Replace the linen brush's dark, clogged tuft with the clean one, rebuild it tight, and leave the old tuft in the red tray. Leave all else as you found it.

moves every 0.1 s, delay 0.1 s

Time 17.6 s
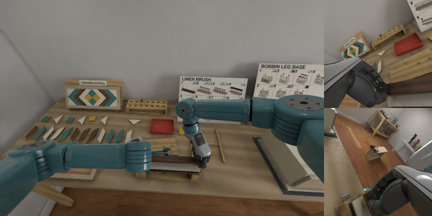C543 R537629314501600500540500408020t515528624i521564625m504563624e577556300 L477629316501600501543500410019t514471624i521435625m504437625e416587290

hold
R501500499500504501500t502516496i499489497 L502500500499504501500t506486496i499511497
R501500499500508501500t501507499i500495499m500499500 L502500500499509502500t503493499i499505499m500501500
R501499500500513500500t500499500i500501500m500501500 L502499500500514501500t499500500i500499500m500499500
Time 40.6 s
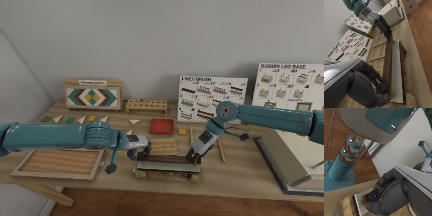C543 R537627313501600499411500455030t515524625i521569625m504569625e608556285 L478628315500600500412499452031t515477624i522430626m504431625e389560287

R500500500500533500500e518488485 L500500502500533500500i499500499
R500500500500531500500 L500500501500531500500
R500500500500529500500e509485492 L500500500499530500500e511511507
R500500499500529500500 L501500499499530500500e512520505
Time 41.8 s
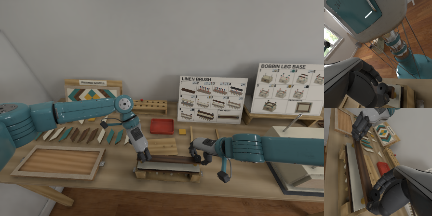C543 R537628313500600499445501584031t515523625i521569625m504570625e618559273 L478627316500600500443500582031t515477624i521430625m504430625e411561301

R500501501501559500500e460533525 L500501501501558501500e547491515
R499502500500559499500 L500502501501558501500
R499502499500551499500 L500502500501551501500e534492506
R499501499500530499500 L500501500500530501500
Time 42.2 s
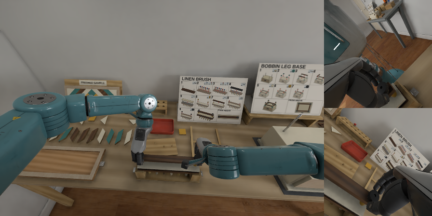C543 R537628314499600500527500596031t515523625i521569625m504570625e603573282 L478628316501600500523500597031t515477624i521430625m504430625e430559307

hold
hold
L500501501501500500500
R500501500500500499500 L500500500
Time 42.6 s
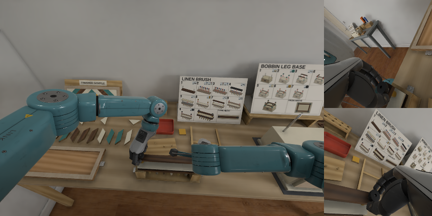C543 R537628313499600500551500586031t515523625i521569625m504570625e597577284 L478628316500600499548501588031t515477624i521430625m504430625e435557307

hold
hold
R500500500500498500500t500505500i500497500m500496500 L500500501500498500500t500496500i500502500m500503500
R500500500500495500500t500506500i500496500m500495500 L500500500500495500500t500495500i500508500m500504500
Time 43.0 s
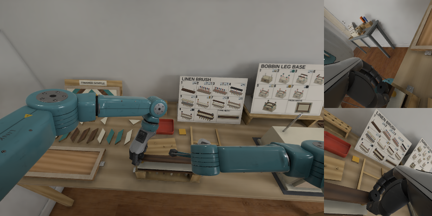C543 R537628313500600500551500586031t515523625i521569625m504570625e596577284 L478628316500600500548500588031t515477624i521430625m504430625e434557307

R500500500500490500500t500506500i500496500m500494500 L500501500500490500500i500503500m500504500
R500500500500483500500t500501500i500496500m500495500 L500501500500483500500t500496500m500504500
R500500500499467500500t500502499i500499500m500499500e529479491 L500500500500467500500t500498500i500501500m499500500
R500500500499451500500t500509498i499495499m501499499 L500500500500451500500t501492498i500507499m500501499e466503494
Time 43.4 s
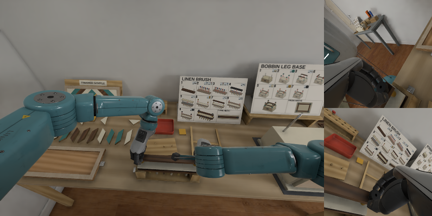C543 R537628313500600500538499593022t516527625i521566626m504563626e600575283 L478628316500600500534500594024t515473624i521433625m504435625e432558307

R500500499500442501500t500516495i499492497m501497498 L499500500500443499500t502486496i500510498m500503499
R501500499500441501500t500520494i499489497m500495498 L499500500500441499500t503483495i499511497m500504499e450502485
R501499499500445501500m500495498 L499500499500445499500m500503499
R501499500499449501500i500488497m500494498e512466496 L500500499500449499500t504483495i499513496m500504499
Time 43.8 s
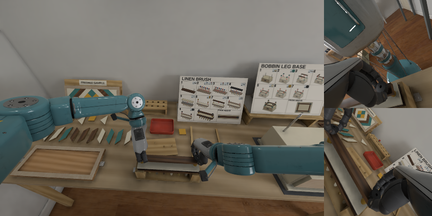C543 R537628313501600500462500592019t517530624i521566625m504563625e616563275 L478628316500600501459499591019t513470624i521435625m504437624e416559303

R500499500500457501500t499516495i500487496 L500500499499457499500
R500499501500466501500e495468512 L500500499499466499500
R500499500499472501500e490467516 L500500499500472499500
R500499501500475500500 L500500499500475500500
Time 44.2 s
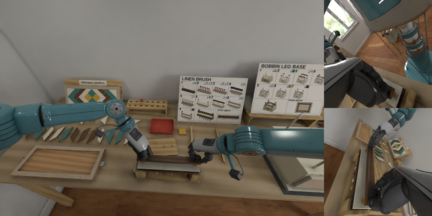C543 R537628313500600500414500551019t516530624i522565625m504563625e618550275 L478628316500600500413500549019t513471624i521435625m504438624e401559296

R501499502501476499500t500514496i499490497m501495498e492493509 L500500499500475500500e486491492
R500499502500472499500t500512496i499491497e497517502 L500500500500471500500
R500499500499467500500t500514496i499490497e497532500 L500500499501467500500
R500499499500464501500t500516495i499489497m500494498 L501500499501465500500e487498490
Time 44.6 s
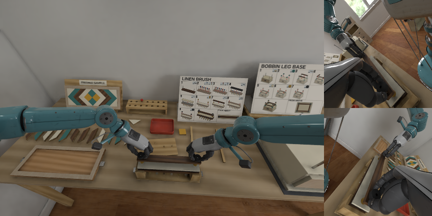C543 R537628314501600500401501516019t516530624i522565625m504563625e615547280 L478628316499600500401499511019t513471624i521435625m504438624e394556292

R500499499500463501500t501517495i499488497 L501500499500465499500
R500499500500463500500 L501500499500464499500
R500499500500463500500 L501500499500463500500t506482495
R500499500500460500500 L502500500501459500500
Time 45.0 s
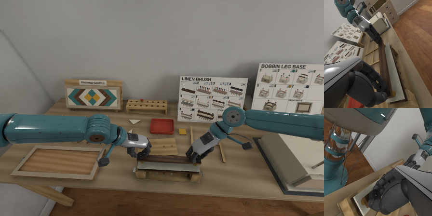C543 R537628313500600500407500464019t516530624i521565626m504563625e609555283 L477628316500600499408499461019t512471624i521436625m504439624e390557288

R500500500500452500500 L502500500501452500500
R500500500500446499500e458500525 L502500500501446499500
R500499499501442499500 L502500501501442499500
R500499499501441499500e456492521 L502499501501440500500e548535515
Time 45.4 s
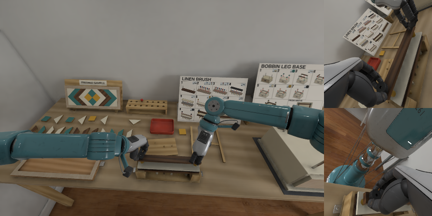C543 R537628313499600500450499413019t516529624i521565625m504563625e595557293 L477628316500600499453499412019t513471624i521436625m504439624e393570286

R500499499500440499500e458489517 L503499500501440500500
R501499499500447499500 L503499499501447501500
R501499499500469499500 L503499499501469501500t508482495
hold
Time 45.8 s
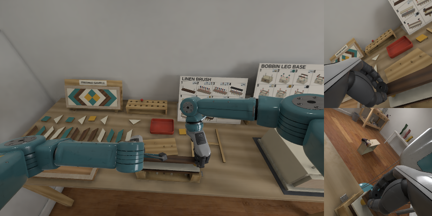C543 R537628313500600500536500407019t516529625i521564625m504562625e578554300 L477628316501600499539499408019t512471624i521436625m504438624e415585291

hold
Rt499518494m501496498 L500500500500500500500
hold
hold
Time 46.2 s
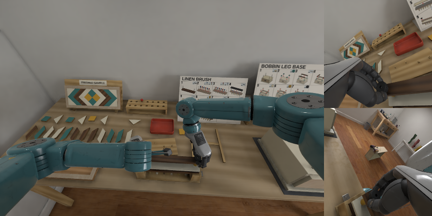C543 R537628313500600500540500408019t516529625i521564625m504562625e577554300 L477628315501600500543500410019t514471624i521435625m504438624e415585291

hold
hold
L500500500500500500500
hold
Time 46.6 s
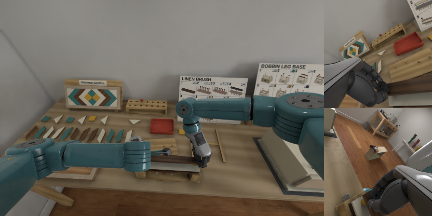C543 R537628313500600500540500408019t516529624i521564625m504563625e577554300 L477628315501600500543499410019t515471624i521435625m504438624e415585291

hold
hold
R501499499500504500500t500511497i500494498m500497499 L502500501500504501500t503489497i500508498m500501499
R501499500500508500500t500502500i500499500m500499500 L503499501500509502500t500498500i500501500m500501500
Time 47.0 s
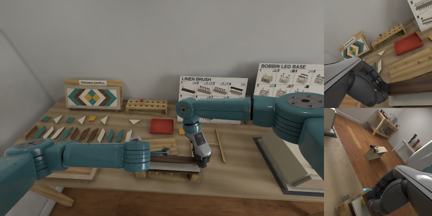C543 R537628313500600500539500408019t515529624i521564625m504563625e577554300 L477628315501600500543499410019t515471624i521435625m504439624e415585291

R501499500501514500500t500499500i500501500m500501500 L503498501500514501500t500501500i500499500m500499500
R501498500501520500500t500499500i500502500m500502500 L503498501500520500500t500502500i500499500m500499500
R500498500500535500500t501499500i500502500m500502500 L502498501500535500500t501502500i500498500m500498500e469479497
R501498500500550500500t501498500i500502500m500503500e532502489 L501498501500550501500t501502500i500498500m500498500
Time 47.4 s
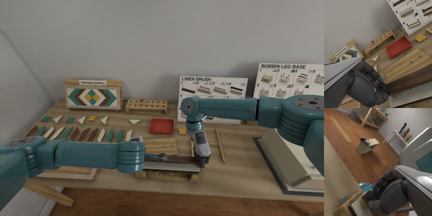C543 R537627313500600500515500401024t515526625i522566626m504564625e580555299 L478628316500600500519500402023t514473624i521433626m503436625e411583291

R501499500500557500500t501496500i500504500m500505500 L500499500500558501500t501503500i500497500m500497500
R501500499500558500500e545500478 L499499499500558500500i500499500
R501501499500554500500t500499500 L499500500500554500500
R500500500500550500500 L499500500499550500500m500498500
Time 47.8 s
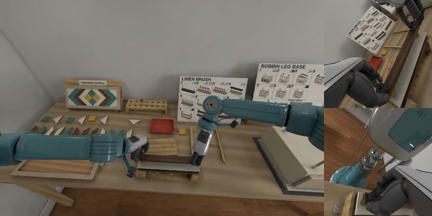C543 R537627313501600500439500421032t516523625i522570626m504569625e596556293 L478627316499600500441499419029t516476625i521431626m503433625e393570287

R500500500500545501500e533496477 L499500501499545500500m501498500e494465507
R501500500500540501500 L499499501500540499500i500499500m501498500
R501500500500536501500 L499499502500536500500
R500500500501534500500e518489485 L499500501499534500500
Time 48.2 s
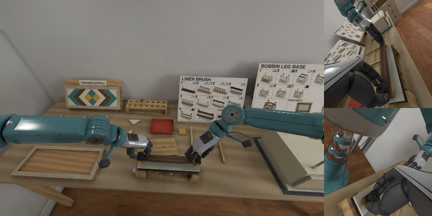C543 R537627313500600499404500473032t516523625i522570626m504570625e610554283 L478627315500600500405500470030t516476624i521430626m504431625e390556288

R500500500501531500500e513482490 L500500501499531500500
R500500500500529501500 L500500500500529500500e510510506
R500500500500528501500 L501499500500528500500e510519504
R500500499500528500500 L500500499499528500500
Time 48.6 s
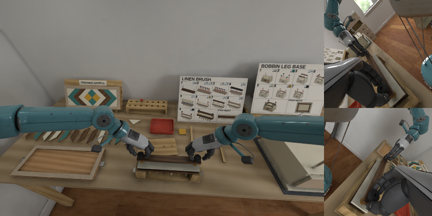C543 R537627314500600500402500518032t516523625i522570626m504570625e616548278 L478627316500600500401500514031t516476624i521430626m504431625e394554292

R500500498499528500500 L500500500499529500500
R499500499499529500500 L500500500500530500500
R500500500500530500500 L501500500500530500500
R500500501501532500500 L500500500500532500500
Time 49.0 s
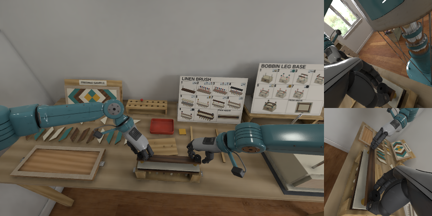C543 R537627313501600499417501556032t516523625i522570626m504570625e618549276 L478627316500600500416500554031t516476624i521430626m504431625e400560296

R500500501501541500500e496526498 L500500500500540501500e534499517
R500500501501551500500 L500501500501550501500
R500500502501556500500 L500501501501556501500
R500501501501558500500e464532524 L500502500500558501500e548492515
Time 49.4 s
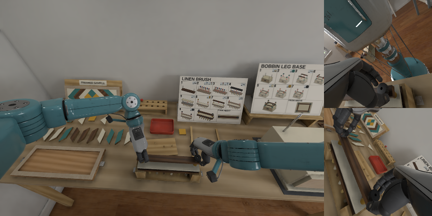C543 R537627313500600499467501594032t516523625i522570626m504570625e617560275 L478627316500600500465500594031t516476624i521430626m504431625e414560302

R499502500501559500500 L500502501500558501500
R499502500500556499500e452531522 L500501501501556501500e538490508
R499502499500537499500 L500501500501537501500
R499501499500515499500
